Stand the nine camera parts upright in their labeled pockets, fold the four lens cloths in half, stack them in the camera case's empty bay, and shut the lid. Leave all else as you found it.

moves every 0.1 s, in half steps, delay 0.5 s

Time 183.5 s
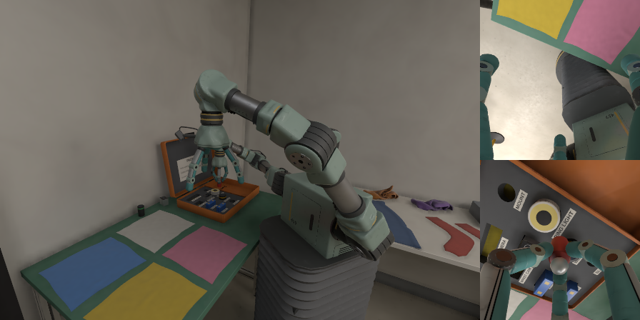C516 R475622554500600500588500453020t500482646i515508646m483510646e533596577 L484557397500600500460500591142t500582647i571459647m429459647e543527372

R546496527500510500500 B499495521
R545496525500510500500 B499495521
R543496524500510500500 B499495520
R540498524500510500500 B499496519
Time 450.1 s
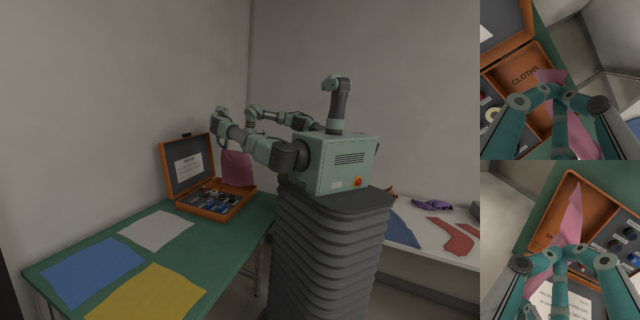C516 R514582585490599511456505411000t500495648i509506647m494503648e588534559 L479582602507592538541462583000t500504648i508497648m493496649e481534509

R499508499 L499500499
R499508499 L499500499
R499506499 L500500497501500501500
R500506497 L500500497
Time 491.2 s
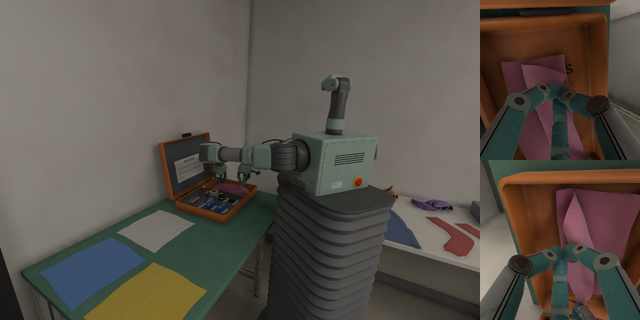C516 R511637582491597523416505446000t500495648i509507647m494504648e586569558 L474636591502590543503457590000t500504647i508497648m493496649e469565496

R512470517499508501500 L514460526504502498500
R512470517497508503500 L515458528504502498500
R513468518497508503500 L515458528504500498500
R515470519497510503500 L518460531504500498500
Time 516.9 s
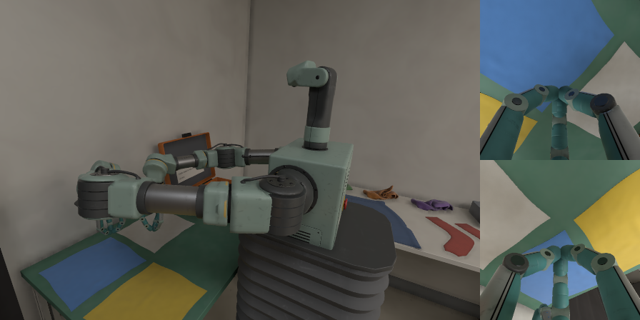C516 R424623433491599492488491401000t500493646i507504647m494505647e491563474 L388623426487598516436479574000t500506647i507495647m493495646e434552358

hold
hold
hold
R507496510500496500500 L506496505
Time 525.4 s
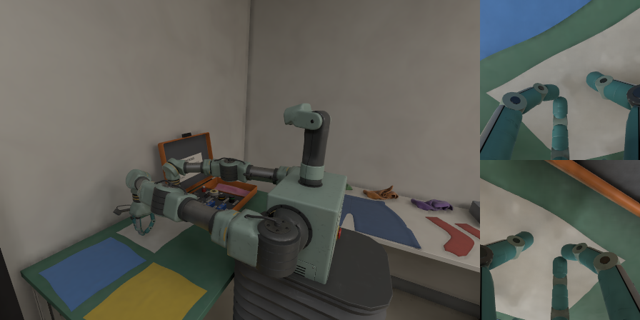C516 R425645498500600499588499452026t500457647i509505647m491505647e495581486 L402645458501600499413501549026t500543647i508495646m491495646e450580405

R508504497 L507502493
R510506495 L507506493
R508508494 L507508493
R510512495 L507512493
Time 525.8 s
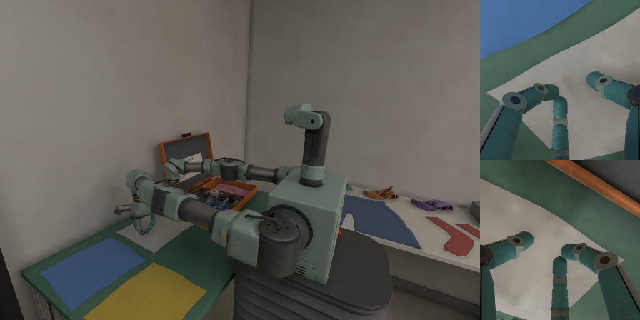C516 R425645498500600499588500452026t500457647i509505647m491505647e495581486 L402645458500600499413501549026t500543647i508495646m491495646e450580405

R508514497 L507514493
R508516497 L505516491
R507518496 L507518493
R508518494 L507516493
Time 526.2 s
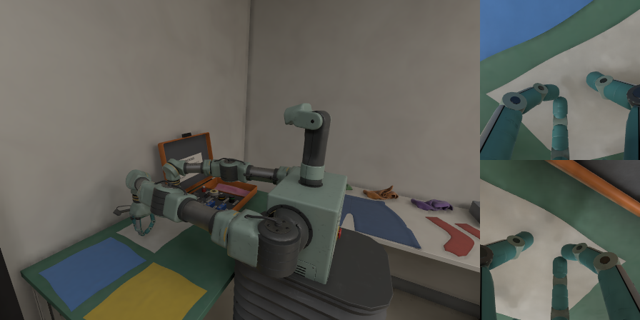C516 R425646498500600499588499452026t500457647i509505647m491505647e495582486 L402646458500600499413501549026t500543647i508495646m491495646e450580405

R510516495 L507516493
R510512498 L507512493
R510508498 L508510494
R508504497
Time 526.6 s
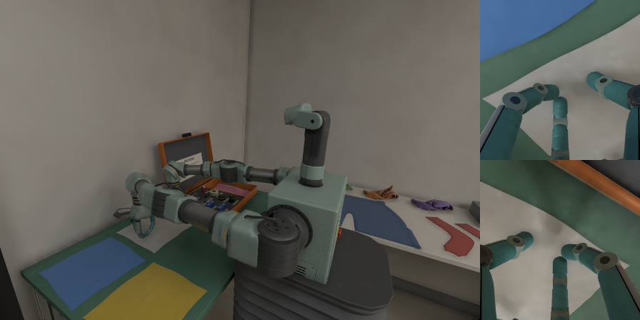C516 R425649498500600499588500452026t500457647i509505647m491505647e495583486 L402649457500600499413501549026t500543647i508495646m491495646e450582405

R510504495 L508502494
hold
hold
R508504497
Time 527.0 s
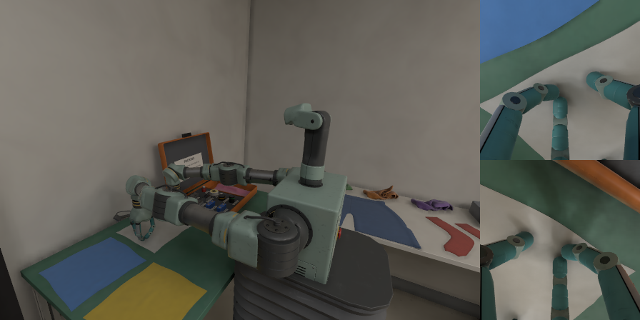C516 R425652498500600499588499452026t500457647i509505647m491505647e494585484 L402652457500600499413501549026t500543647i508495646m491495646e450584406

hold
hold
hold
Rt500505500i496498500m504498500 Lt500495500i496502500m504501500
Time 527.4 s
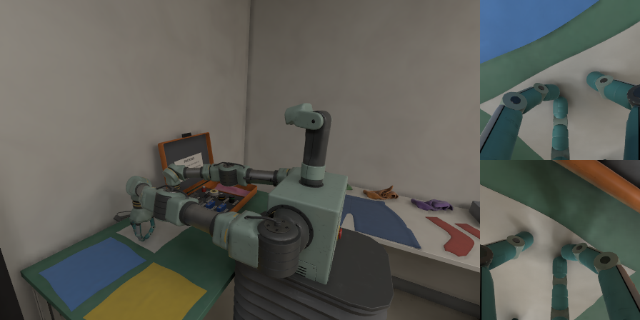C516 R425652498500600500588500452026t500457647i509505646m491505646e494586483 L402652457500600500413500549026t500543647i508496646m491496646e451584406

R508504497499500499500 L507502496499500499500
Rt500505500i496497500m505497500 Lt500495500m504502500
Rt500505500i500500499m501499499 L508502497t500495500i501500500m504502500
Rt500505500i500500499m501500499 Lt500495500m505503500
Rt500505500 Lt500495500m505503500
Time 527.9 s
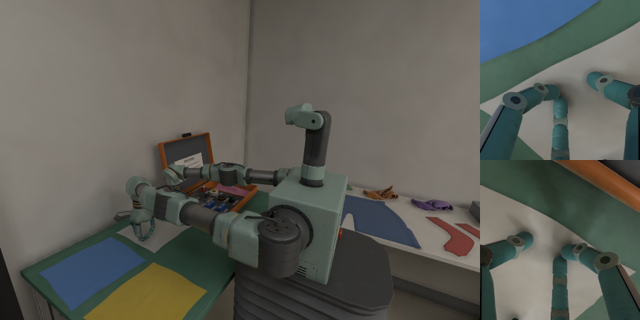C516 R425652498500600500588500452026t500457647i509505646m491505647e494586483 L402652457500600500413500549025t500543647i508496646m491496646e451584406

Rt500505500 Lt500495500m501501500
Rt500506500 Lt500495500
Rt500503500 Lt500495500i498499499
Rt500507498i493495496m508495496 Lt500495500
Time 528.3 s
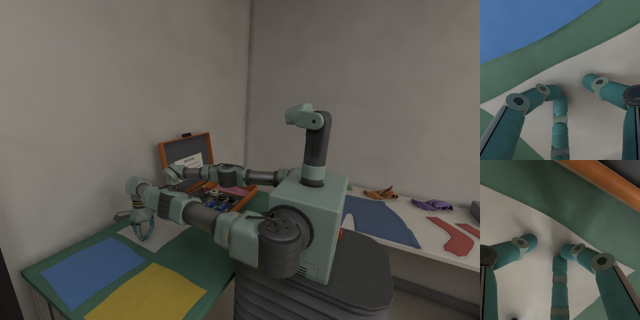C516 R425652498500600499588499452020t500463647i508504647m493504648e492586479 L402652457501600499413501548019t500537647i507496647m494497647e453585409

Rt500513495i485491491m515490490 Lt500494500
Rt500517494i481489487m519488486 Lt500494500
Lt500494500
Rt500507498i482494489m518493489 Lt500493499
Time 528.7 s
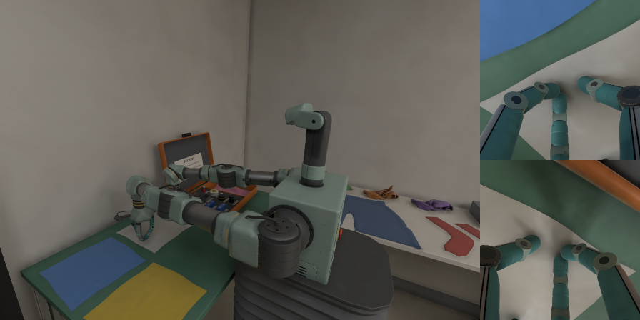C516 R424652498500600499588500452019t500466647i508505647m493505647e492586479 L402652457501600499413501549014t500531647i510496647m496497647e453585409

Rt500505499i481495490m519494489 Lt500495498i494503497m506505497
Lt500489496i487507493m513509492
Rt500505498i481495489m520494488 Lt500486494i480511488m520512486
Rt500506498i480495488m521494488 Lt500488494i480510487m520512485
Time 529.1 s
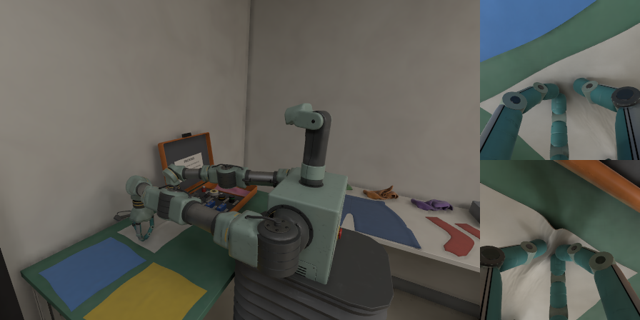C516 R424652498500600499588499452006t500478643i506499644m495499644e492587479 L402652457501600499413501549012t500526647i510495647m496496647e453585409

Rm521494487 Lt500492496i479508487m521509485
Lm521509486
Rt500507497i479494487
Lt500503504i495498501m500497501
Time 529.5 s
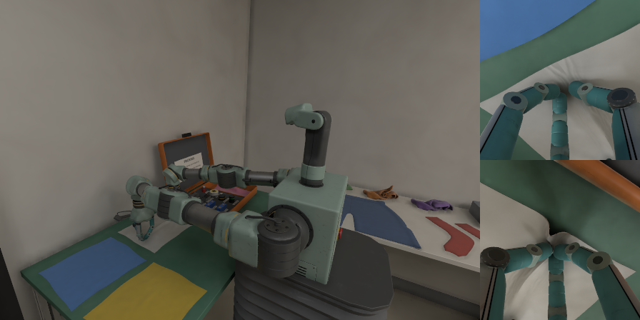C516 R425652498500600499588499452005t500481643i505497645m495497645e492587479 L402652457501600499413501549005t500519645i508497646m497498647e453585409

hold
Lt500500502i493499500
Lt500496500i493500499
Lt500495500
Lt500495500
Lt500494500
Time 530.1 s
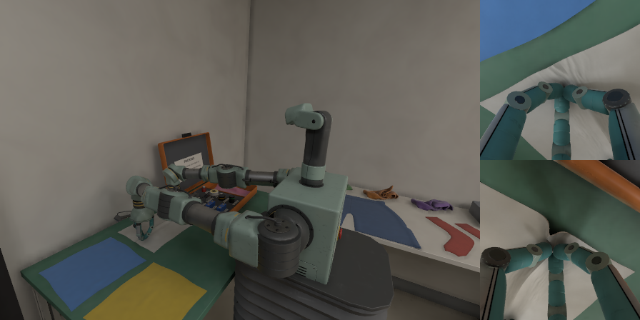C516 R425652498500600499588499452005t500481644i505497645m496497645e492586479 L402652457501600499413501549000t500513644i508501646m497501646e453585409

Lt500494500m504499499
Lt500493499
Lt500491498
Lt500491498
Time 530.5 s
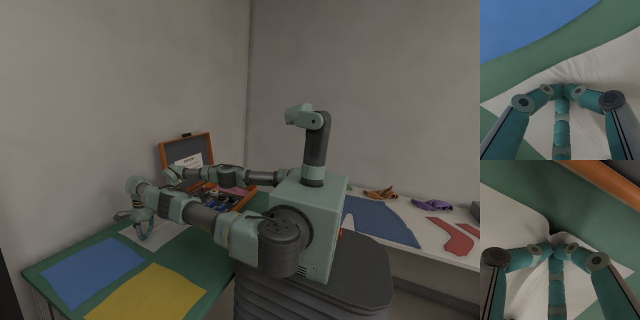C516 R425652498501600499588499452005t500481644i505497645m496497645e492586479 L402652457500600499413501549000t500513647i506499648m494500648e453585409

Lt500492496i491504495m509503495
Lt500486492i483509490m517508490
L511502494t500481488i476513483m524512483
L511500494t500481489i476513483m524513483
Re502504504 L511496494
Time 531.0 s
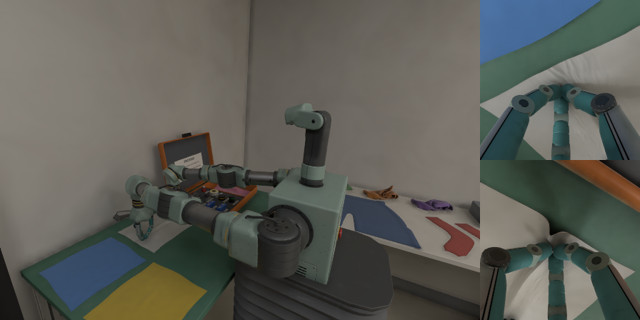C516 R424652498501600499588499452005t500481644i505497645m496497645e492586479 L401651457500600499413500549000t500509649i505497649m494498649e453585409

L511492494500498497500
L510490493
Re502504504 L510488493500498497500m524513483e519508523
Rm522493486 Le518506522
L511492494
L510494493499500499500t500496498i495502497m505502497e506502505
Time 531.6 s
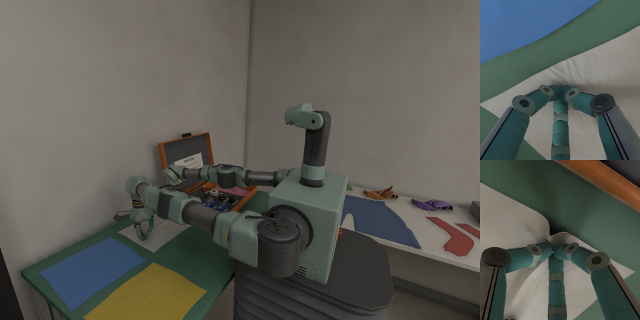C516 R424652498501600499588499452005t500481644i505497645m496497645e492586478 L402651457501600499413501549000t500507648i505498648m495498648e452585408

Re502504504 Li497501497m504501497
Rt500507497 Lt500495498
R511502497 Lt500494497i494503496m506503496
Li495504497
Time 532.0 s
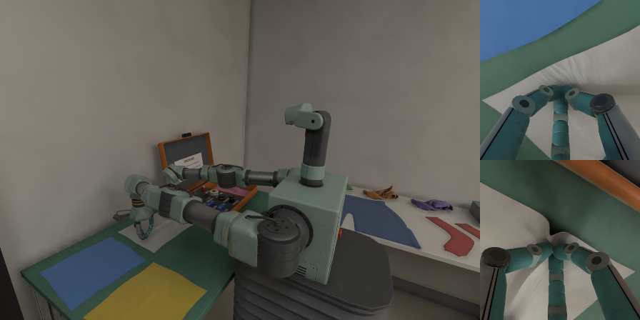C516 R424652498501600499588499452005t500481644i505497645m496497646e492586479 L402650457502600499412503548000t500507648i505498649m494498648e454585410

hold
Li494504496
hold
Lt500499499i500500499m500500499
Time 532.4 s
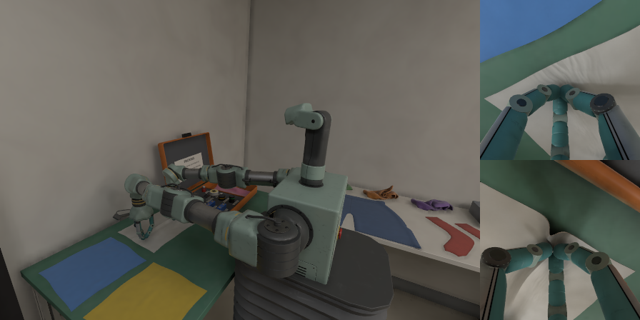C516 R424652498501600499588499452004t500481643i506497645m496497646e492586479 L402650457503600498412503548000t500508648i506496648m494496648e455585411

Lt500505499i504498500m496498500
Li503499500
Lt500505499i501500499m499500499
Lt500505499
Lt500506499
Lt500506499
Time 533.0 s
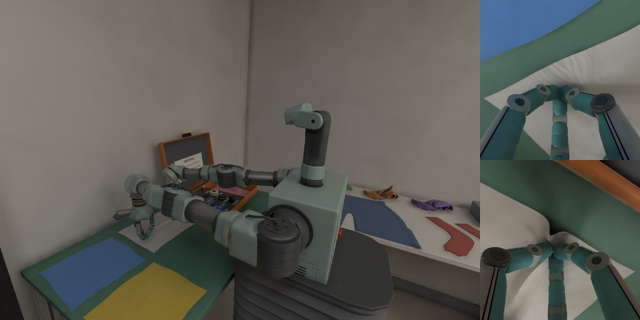C516 R424652498501600499588499452004t500481644i506497645m496497646e492586479 L403650457503600498412503548000t500508648i507495648m493496648e455585412

Lt500507500
Lt500509501
Lt500510501
Lt500510501
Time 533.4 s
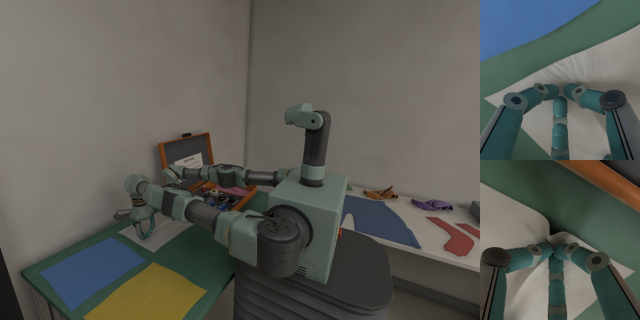C516 R424652498501600499588499452004t500481644i506497645m496497646e492586479 L403650457503600498412503548007t500514646i508495647m491495647e455585412

Lt500510501
Lt500511501
Lt500510500
Lt500510500
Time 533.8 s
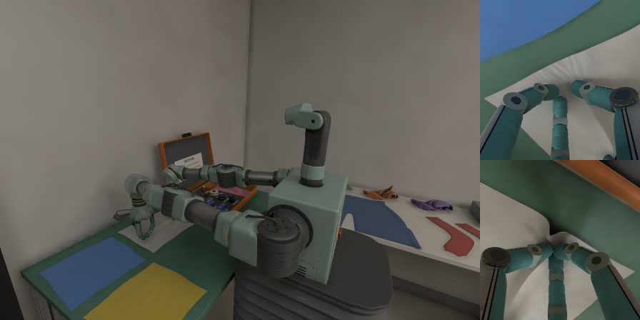C516 R424652498501600499588499452004t500481644i506497645m496497646e492586479 L403650457503600498412503548012t500522646i508495647m492495647e455585412

Lt500508499
hold
L508498494
hold
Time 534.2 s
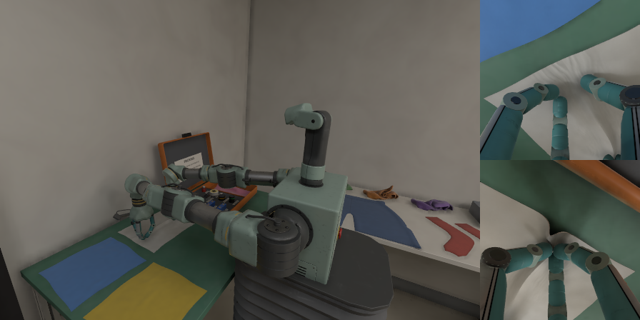C516 R424652498501600499588499452004t500481644i506497645m496497646e492586479 L402650457503600498412503548022t500537647i508495647m492495647e455585412

L508502494
L508502494
L508504494
L508506494
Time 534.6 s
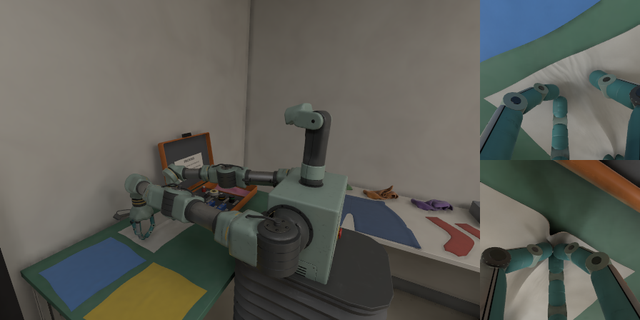C516 R424652498501600499588499452004t500481644i506497645m496497646e492586479 L402650457503600498412503548028t500547646i508495647m492495647e455585412

L508506494e494504492
L508504494e491502489
L507502493e491500489
Le503504503
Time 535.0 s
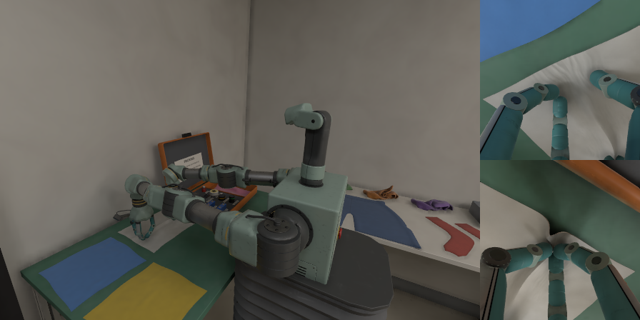C516 R424652498501600499588499452004t500481644i506497645m496497646e492586479 L403650457503600498412503548028t500547646i508495647m492495647e455586412

hold
L508500494
hold
L510500493
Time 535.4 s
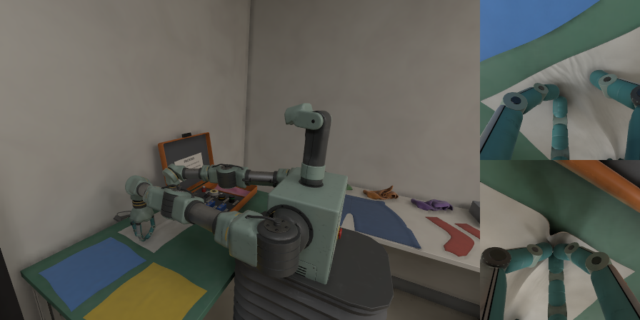C516 R424652498501600499588499452004t500481644i506497645m496497646e492586479 L403652457503600498412503548028t500547646i508495647m492495647e455586411

hold
hold
hold
L510502493e494502492
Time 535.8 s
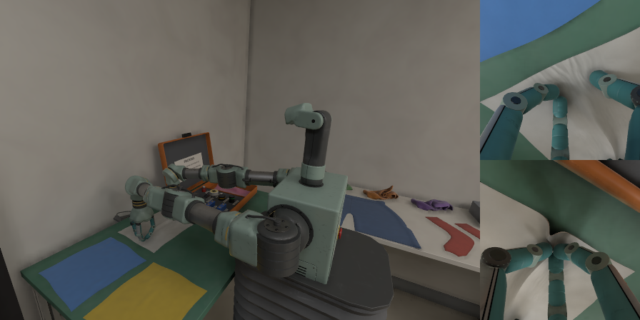C516 R424652498501600499588499452005t500481644i506497645m496497646e492586479 L403652457502600499412503548028t500546646i508495647m492495647e455586412

hold
hold
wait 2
Lt500492502
Lt500493502
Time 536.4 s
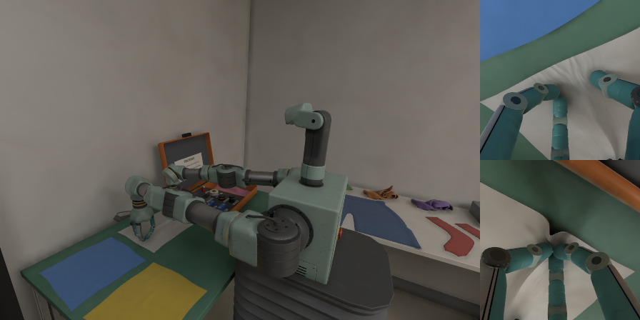C516 R424652498501600499588499452005t500481644i506497645m496497646e492586479 L403652457502600498412503548028t500547646i509495647m492495647e455586412

L510502493t500492501
L511504491500500497500t500489500
Lt500489500
L514504491t500488500
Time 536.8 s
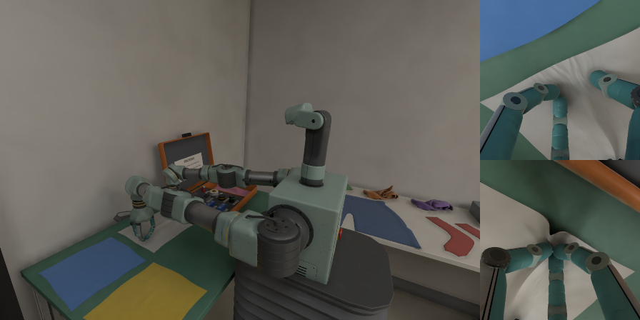C516 R425652498501600499588499452005t500481644i506497645m496497646e492586479 L403652457502600499412503548028t500547646i508495647m492495647e454586411

Lt500488499
Lt500487499
Lt500487498
Lt500488498
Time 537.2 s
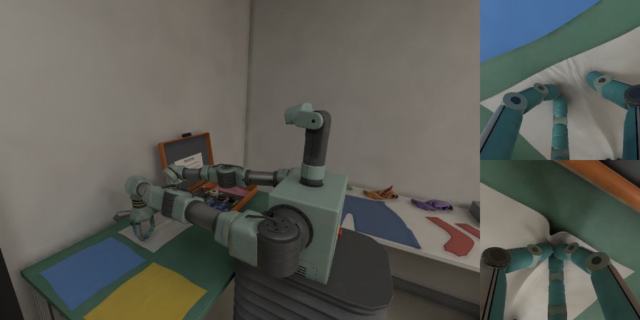C516 R424652498501600499588499452005t500481644i506497645m496497646e492586479 L402651457502600499412502548025t500542648i508495647m492495647e455586412

Lt500490498
hold
hold
hold
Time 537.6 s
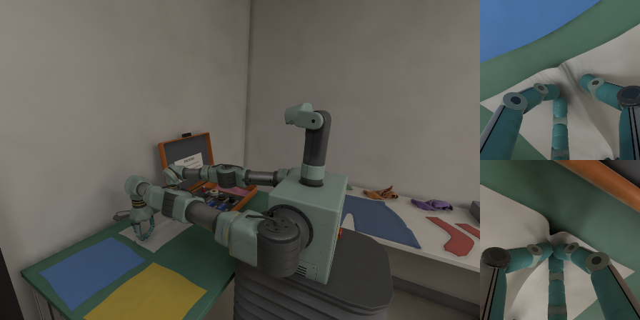C516 R424652498501600499588499452005t500481644i506497645m496497646e492586479 L402651457502600499412502548019t500534649i508495647m492495647e455586412

L510504493500500500500t500498499i495503500m505502500e487500482
L508504494500500503500e476494473
Re503504506 Li495503500m505503500e478494474
Li498501499m506503499
Lt500496499i494503497m505503497
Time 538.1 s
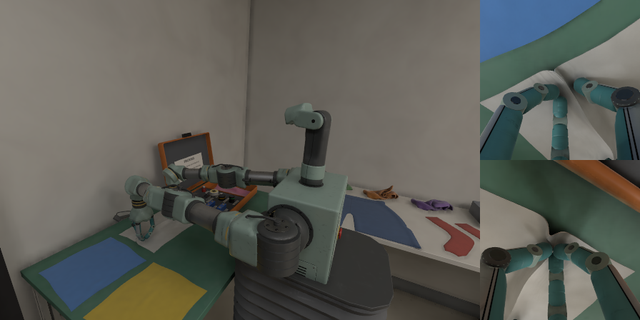C516 R424652498501600499588499452005t500481644i506497645m496497646e492586479 L402652457502600499412502548015t500527648i508495647m492495647e455586412

Lt500490497i487507492m513507492
Lt500485494i479510486m518510486
Lt500487494i477511484m521510484
Lt500491496i478510485m521509485
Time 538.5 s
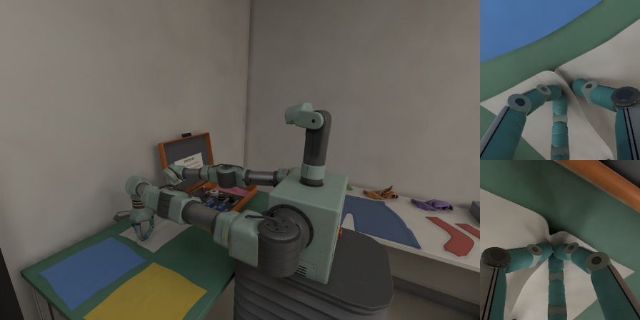C516 R425652498501600499588499452005t500481644i506497645m496497646e492586479 L402652457501600499412501548010t500526647i506496648m494497647e452584408

hold
hold
hold
hold
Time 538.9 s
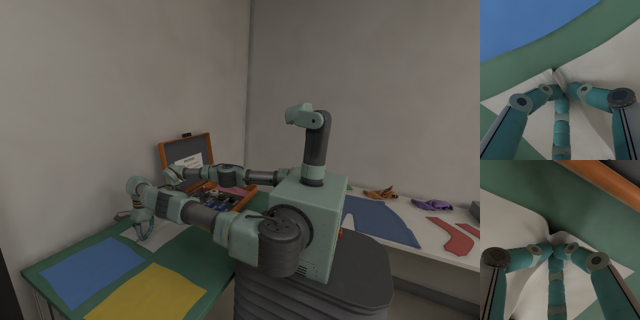C516 R425652498500600499588499452005t500481644i506496645m496497646e492586480 L402652457501600499412501548002t500517644i506499647m495501647e451584407

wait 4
R510500495 L507500496
R510496495 L507496496
R511492497 L507492496
R511488497i478494487 L508488494m521508486
R511482497 L507482493
R513476495501500501500 L510476493
R513470495t500508497 L510472493501500501500
R514468497 L510468493
R513470495 L510470493
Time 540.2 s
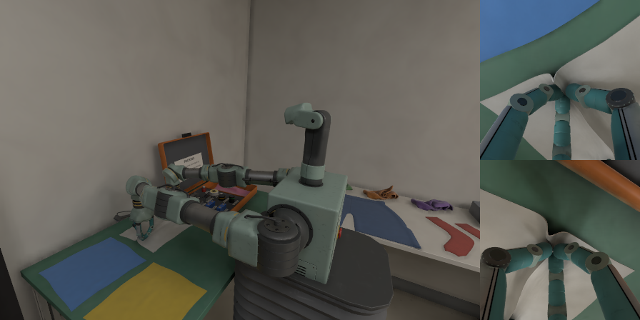C516 R424652498501600499588499452005t500481644i506496645m496497646e493586480 L402652457501600499412501548001t500516644i505500647m496501646e451584407

R510474495i477494486m523493486 L510472493
R508476497 L508476494
R508478497m523492485 L508478494
R510480495t500508496i477493485m524492484 L507482496
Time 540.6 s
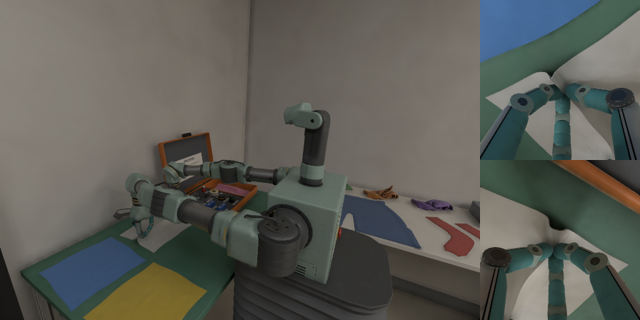C516 R425648498500600500588499452004t500481644i506496646m496497646e495583485 L402648457501600499412501548002t500516644i506500647m495501646e450581405

R510484498 L507484496501500501500
R508488497 L507488496
hold
R507496496501500501500
